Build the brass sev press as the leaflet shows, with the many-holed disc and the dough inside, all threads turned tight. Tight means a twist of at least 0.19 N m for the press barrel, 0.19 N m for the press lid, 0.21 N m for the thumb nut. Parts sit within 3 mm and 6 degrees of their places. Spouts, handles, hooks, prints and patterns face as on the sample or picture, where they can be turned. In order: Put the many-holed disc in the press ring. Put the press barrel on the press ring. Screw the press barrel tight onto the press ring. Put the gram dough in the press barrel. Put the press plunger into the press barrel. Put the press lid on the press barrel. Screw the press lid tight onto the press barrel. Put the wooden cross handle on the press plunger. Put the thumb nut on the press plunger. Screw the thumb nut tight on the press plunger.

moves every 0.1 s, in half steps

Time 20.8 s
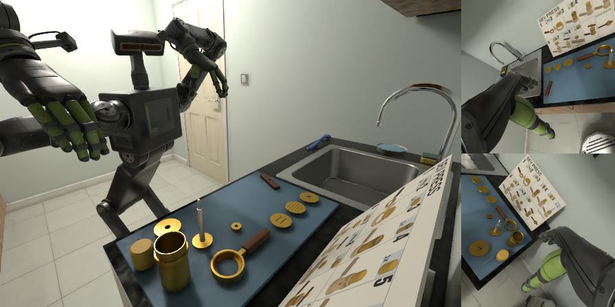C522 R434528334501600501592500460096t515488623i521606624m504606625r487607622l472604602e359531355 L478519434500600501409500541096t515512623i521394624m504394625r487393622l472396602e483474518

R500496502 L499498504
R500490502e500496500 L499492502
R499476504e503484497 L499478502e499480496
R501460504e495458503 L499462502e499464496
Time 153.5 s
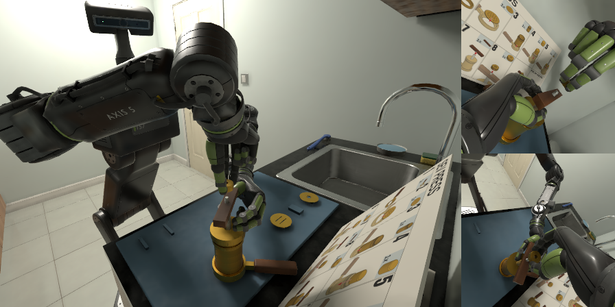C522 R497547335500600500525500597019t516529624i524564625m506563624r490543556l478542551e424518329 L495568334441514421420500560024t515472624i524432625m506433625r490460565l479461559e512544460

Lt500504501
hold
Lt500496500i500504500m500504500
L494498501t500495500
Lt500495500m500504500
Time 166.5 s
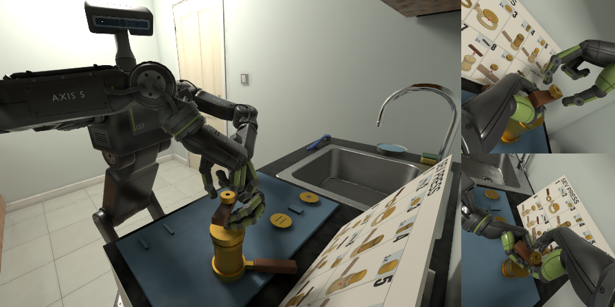C522 R497553336500600500600500496037t515521624i523573625m506573625r490540566l479540559e397511321 L495568333440515421420500560005t515466624i524446624m507445624r489457556l478459551e512545460

Li499504499m498511494
hold
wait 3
R499500502
hold
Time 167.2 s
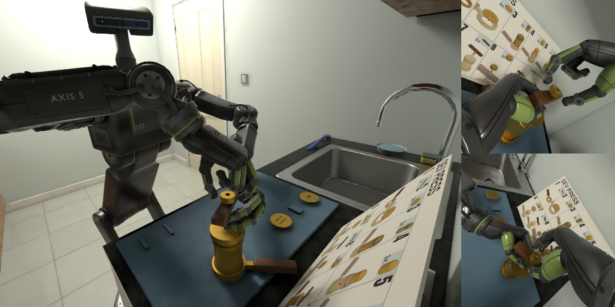C522 R497553336500600500600500496037t515521624i523573625m506573625r490540566l479540559e397511321 L495568333440515421420500560005t515465624i524446625m507445624r489457556l478459551e512545460

hold
hold
R499498502498500500500t500511500i500489500m500488500
R498500500
Rt500510500i500490500m500493500
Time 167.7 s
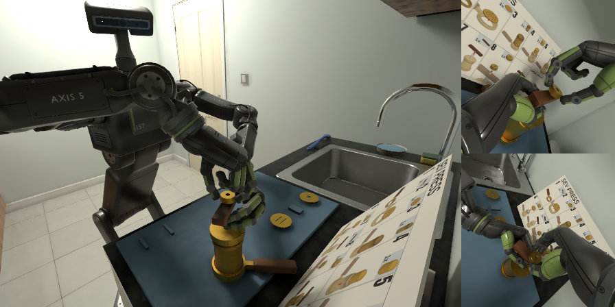C522 R497554336500600500600500496028t515525624i524568625m506568626r490540566l479540559e397511321 L495568333440515421420500560005t515466624i524446625m507445624r489457556l478459551e512545460

Rt501505499i500500499m500499499r500500499
Rt501513496i499497499m500496497r500500497l500500498
Rt502520493i499493498m500491496
Ri499492498r500500497l501500497
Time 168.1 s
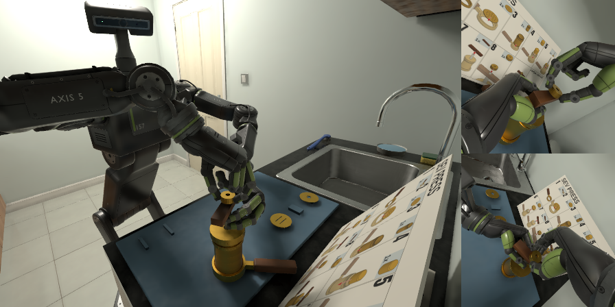C522 R497554336500600500600500496020t515530624i524565625m507565625r490540564l479540557e397512321 L495568333440515421420501560005t515465624i524446625m507445624r489457556l478459551e512545460

R499498504500502500500t502520494i499490497m499489496r500500497
R501498504500516500500i498490497r500500497l501501498 Lt501481493
R501498504500534500500r500500497l500500498
R499498504500560500500r500500497l500500498e520478508
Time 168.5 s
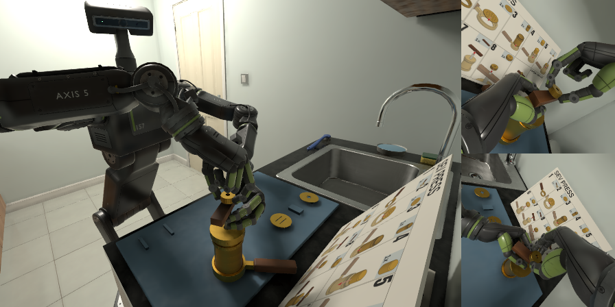C522 R497554336500600500598500478020t515530624i523564625m506564625r490540560l479540555e398511321 L495568333440515421420501560005t515466624i524446625m507445624r489457556l478459551e512545460

R499498502500580502500
R499498502499590502500t502520493r500501497l500501498
R499498502498594500500
R499498502500594500500e572476528
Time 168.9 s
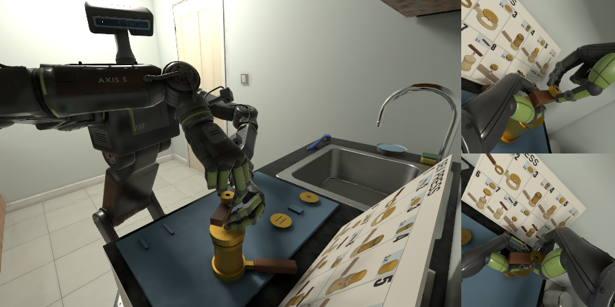C522 R497554336500600500564500423019t515530624i523565625m506564625r490541557l479541552e407506324 L494568333440515421420501560005t515465624i524446625m507445624r489457556l478459551e512545460

R499498502500594500500t501520493r500501499l500501498
R499498502498594500500
R499498504498586500500e575492540
R497498505500554500500r499501499
